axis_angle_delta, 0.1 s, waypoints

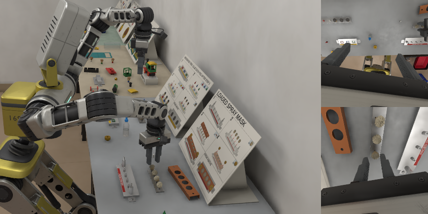R 458 -118 54, 0 0 -100, -83 -56 0, 27. L 380 137 338, 0 0 -100, 0 -100 0, 110. Base. Camera 451 -1409 864, 1 91 -41, 100 2 7

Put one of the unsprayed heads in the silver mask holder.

right position: -0.2 -0.1 -1.8; rotation: 0.62 -0.27 0.74 0.4
base: 0.0 0.0 0.0
